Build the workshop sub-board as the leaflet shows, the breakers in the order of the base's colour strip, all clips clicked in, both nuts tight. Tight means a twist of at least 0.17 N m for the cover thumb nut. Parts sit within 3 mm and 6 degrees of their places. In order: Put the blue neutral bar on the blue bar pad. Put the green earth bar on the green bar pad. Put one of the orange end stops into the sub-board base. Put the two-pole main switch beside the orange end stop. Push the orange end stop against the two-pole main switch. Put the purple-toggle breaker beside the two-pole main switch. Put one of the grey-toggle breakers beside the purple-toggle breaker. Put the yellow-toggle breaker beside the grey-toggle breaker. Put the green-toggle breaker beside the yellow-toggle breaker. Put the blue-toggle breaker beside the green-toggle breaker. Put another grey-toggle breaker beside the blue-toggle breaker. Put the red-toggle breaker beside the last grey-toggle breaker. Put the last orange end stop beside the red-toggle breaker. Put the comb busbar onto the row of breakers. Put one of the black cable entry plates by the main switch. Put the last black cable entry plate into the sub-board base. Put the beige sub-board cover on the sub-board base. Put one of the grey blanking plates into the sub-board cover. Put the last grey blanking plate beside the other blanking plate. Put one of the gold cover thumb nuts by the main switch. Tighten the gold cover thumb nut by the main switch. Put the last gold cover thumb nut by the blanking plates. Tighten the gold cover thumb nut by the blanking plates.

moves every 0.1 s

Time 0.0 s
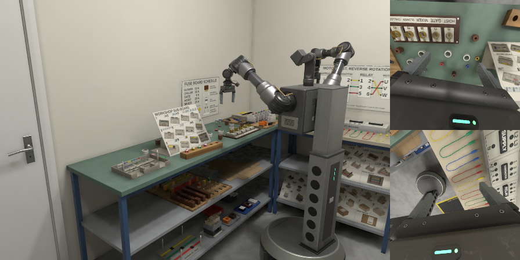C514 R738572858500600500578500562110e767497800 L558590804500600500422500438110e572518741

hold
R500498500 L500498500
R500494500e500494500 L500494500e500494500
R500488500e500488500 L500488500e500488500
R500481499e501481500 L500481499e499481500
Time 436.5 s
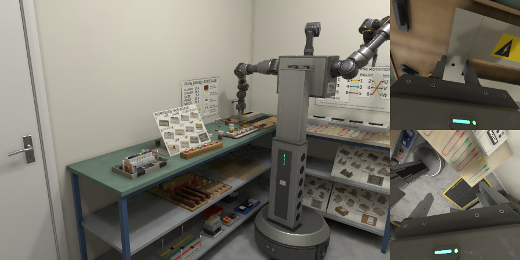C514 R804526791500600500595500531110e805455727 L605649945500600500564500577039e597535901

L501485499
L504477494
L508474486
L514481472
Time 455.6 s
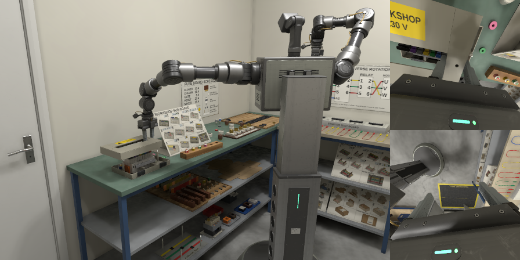C514 R691526738500600500543500590110e738455696 L432621658500600500564500577039e472521622

L525511526e498508504
L525516526500501501500
L520520521
L511521511
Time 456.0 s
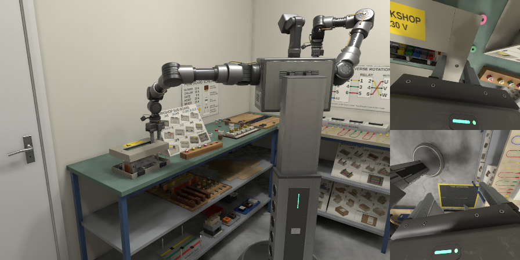C514 R691526738500600500543500590110e738456695 L441628668500600501564500577039e471524625

L504521504
L500517499
L500512499
L500505499
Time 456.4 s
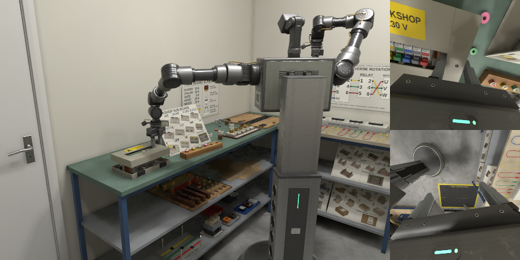C514 R691526738500600500543500590110e738456695 L441634668500600501564499577039e470526628

hold
hold
hold
hold
Re503496503 L499502499502500505500e501494495
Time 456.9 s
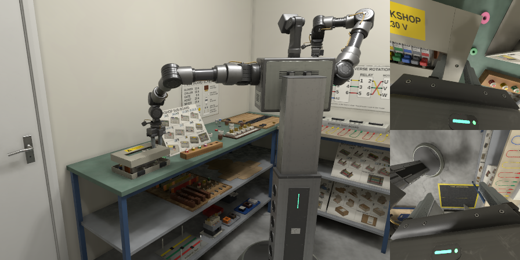C514 R691526738500600500543500590110e738456695 L441635668500600501564500577039e470526629

L499504499505499509500
L501505498505499509500
L501505499503499506500
L500505500501500503500
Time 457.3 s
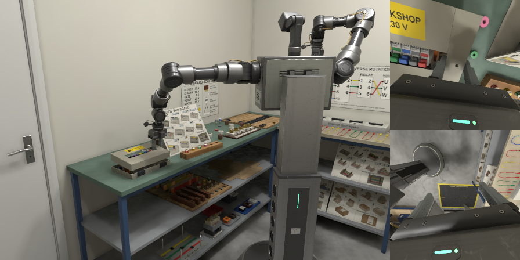C514 R691526737500600500543500590110e739455696 L441637667490599507563501577039e471524625

L498506501
L498505502498500499500
L498503501495500497500
L500502500494500495500
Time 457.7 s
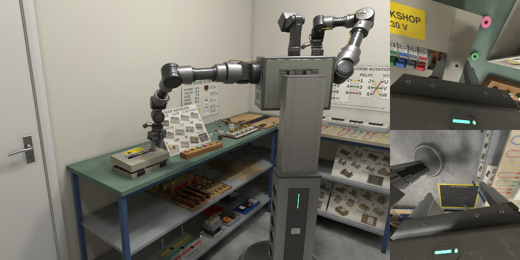C514 R691526738500600500543500590110e739455696 L441639668494600504563501577039e470525628

L501503499493500494500
L501505499495501496500
L501506499
L500504499
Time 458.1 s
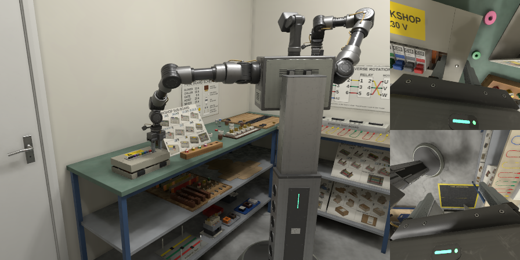C514 R691526738500600500543500590110e739455696 L441642668499600500564501577039e469526634

L500501499
hold
hold
hold
L500501500
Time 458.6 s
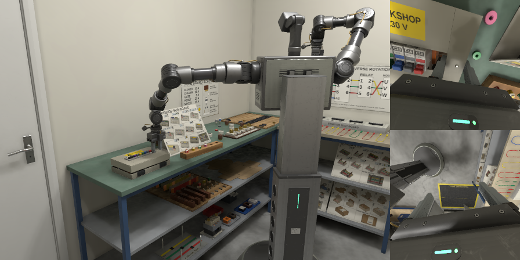C514 R691526738500600500543500590110e739455696 L441642667499600500564501577039e469526635

L500504500
L500505500
L500504500e499498507
L500502500
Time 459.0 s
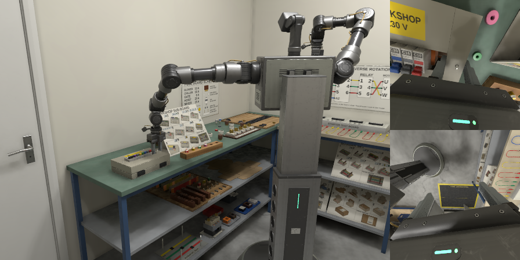C514 R691526738500600500543500590110e739455696 L441643667499600500564501577039e468526637

hold
hold
hold
L500501500500500500514
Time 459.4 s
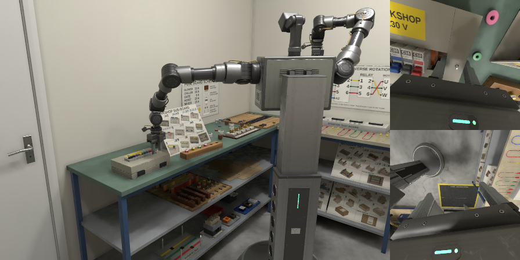C514 R691526738500600500543500590110e739455696 L441643668499600500564501577039e468526637

L500499500
L500491500499499501500
L500481500
L500467499
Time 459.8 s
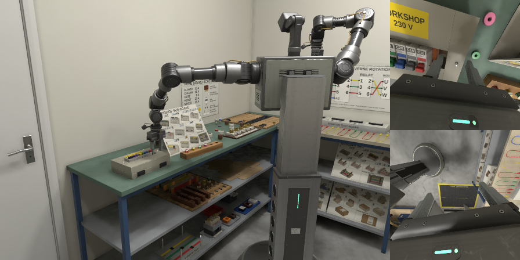C514 R691526738500600500543500590110e739455696 L441639668499600499563501577053e469525635

L504457501500500500492
L516459508
L531470518
L543485527e500501497
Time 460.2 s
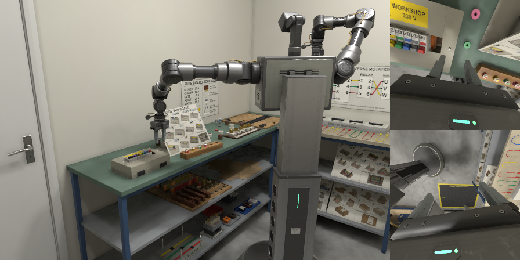C514 R691526737500600500543500590110e739455696 L449625672498600500563501578045e470520627

L549495531500501499500
L551500532500503499500
L552501530500506499500
L552500530500511499500
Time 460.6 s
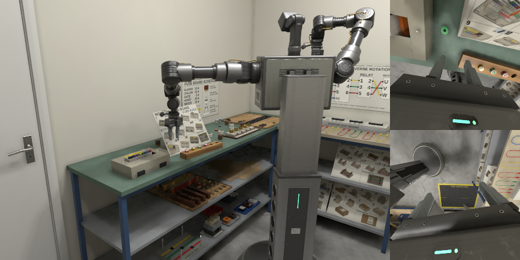C514 R691526738500600500543500590110e739455696 L466624683499600500566501575045e469522632

L551499530500516499500
L552500530500524499500
L551500530500531500500
L550500530500536500500
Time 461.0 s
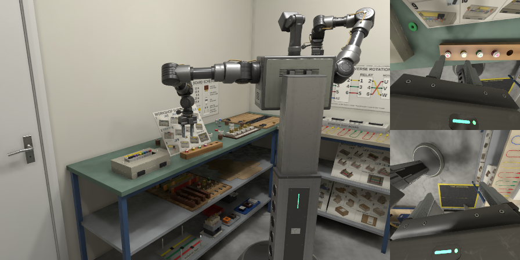C514 R691526738500600500543500590110e739455696 L486624694499600500586501552045e467525645

L547500529500536500500
L542500525500532499500
L535500520500527499500
L524500513500519500500
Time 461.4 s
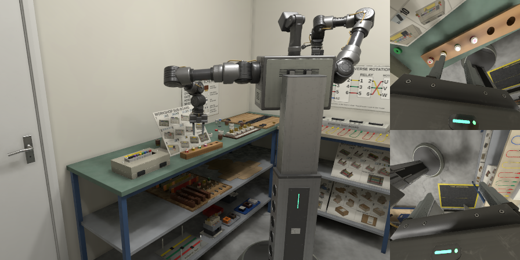C514 R691526738500600500543500590110e739455696 L504624705499600500600501506045e468529662

L515500508500511500500
L507500503500505500500
hold
hold
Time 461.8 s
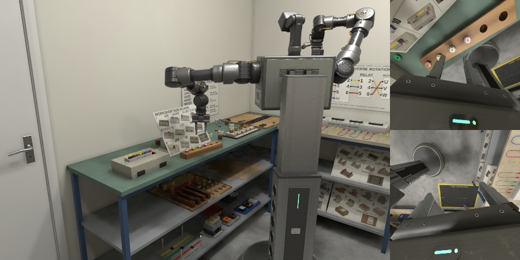C514 R691526738500600500543500590110e739455696 L507624706499600500600501499045e469530667

B500500499
B505500495
B513500485
B524500476
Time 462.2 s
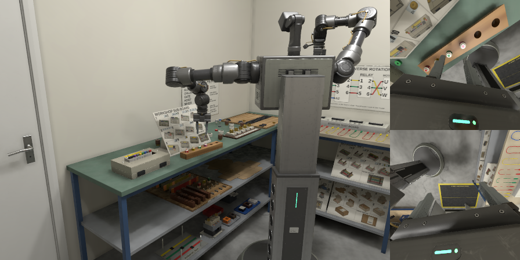C514 R695525737500600500547500588110e741455695 L510624714499600501600501495045e470530674

R503502505 L502500505 B533499471
B543499464
B550499455
B558499447
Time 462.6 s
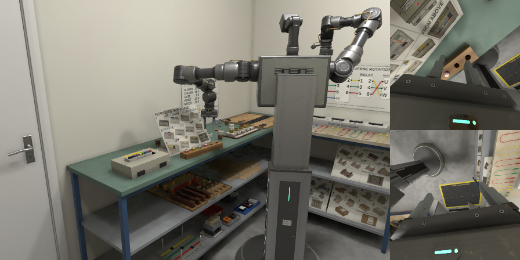C514 R711526746500600500558500581110e749455696 L524624749499600501598501481045e478530711

R501500500 L501500501 B563498437
B566497430
B570497425
R504501499 B572497423
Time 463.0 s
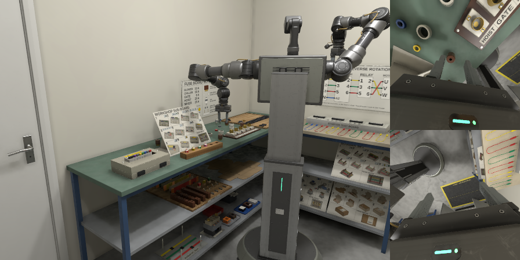C514 R736526754500600500574500567110e763455697 L554624796500600501592501461045e500530767

L502499500 B572497422
B570496420
B567496423
B563497428
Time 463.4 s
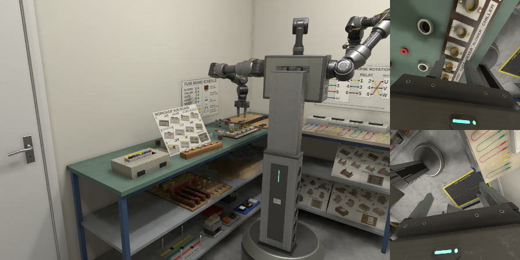C514 R763526756500600499587500549110e777455695 L595625838500600500581501442045e537530821

B557497436
B551498442
R498499499 B542498451
B533499462
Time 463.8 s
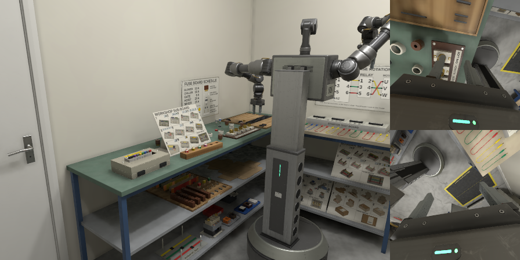C514 R783526754499600500594501535110e787455691 L629624860499600500571501430045e571530855

L497499498 B524499471
L496499497 B514500484
R496499498
R496498499
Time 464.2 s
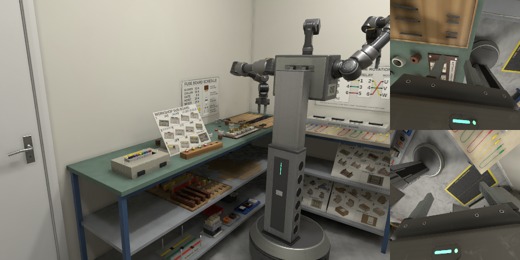C514 R788526753499600500595501532110e790455689 L637624865499600501569501427045e582530865

hold
L499500500
hold
hold
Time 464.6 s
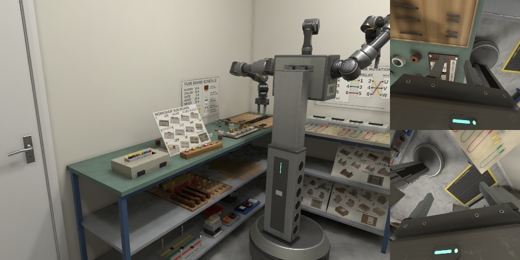C514 R787526753500600500595500531110e789455689 L637624864500600501569501427045e582530864

hold
R499500499
hold
hold
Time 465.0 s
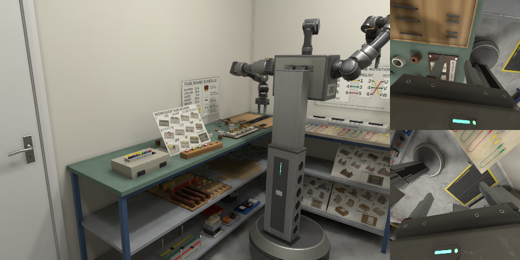C514 R786526752500600500595500531110e789455689 L637624864500600501568501427045e583530865

hold
L496500505500497500500
L490500511500492500500
L480500522500484500500
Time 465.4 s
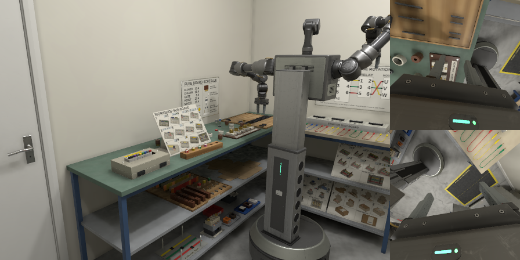C514 R787526752500600500595500531110e789455689 L635624867500600501573501432045e581530864

L472500531500478500500
L466500538500474500500
L464500541500472500500
L464499542500471500500
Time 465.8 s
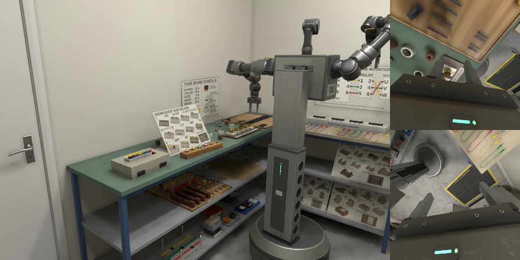C514 R786526752500600500595500531110e789455689 L622624882499600500592500462045e574527859

L464499542500471500500
L464499541501471500500
L463500541501471500500
L464500540500471500500
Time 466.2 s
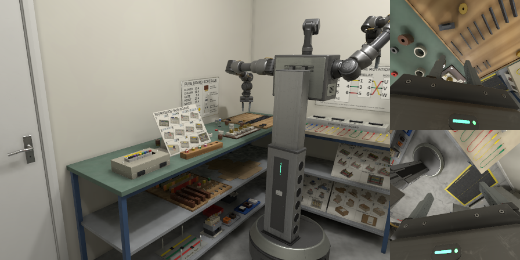C514 R787526752500600500595500531110e789455689 L607624898500600500600500501045e573527857

L465500540500472500500
L471500535500476500500
L475500529501480501500
L483500519501486501500
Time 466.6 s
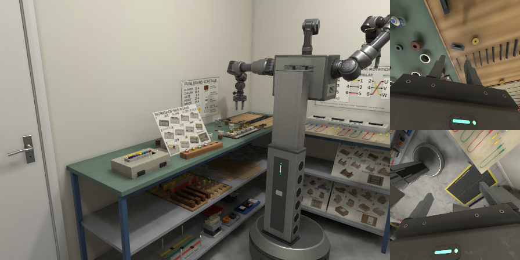C514 R787526753500600500595500531110e789455689 L596624912500600500595500532045e576528860

L489500511501492500500
L495499505500496500500
hold
hold
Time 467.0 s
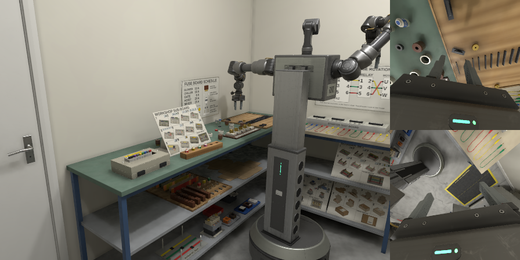C514 R786526752500600500595500531110e789455689 L594624914500600500593500537045e578529861

hold
hold
L500500500
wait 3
L503503499500501500500
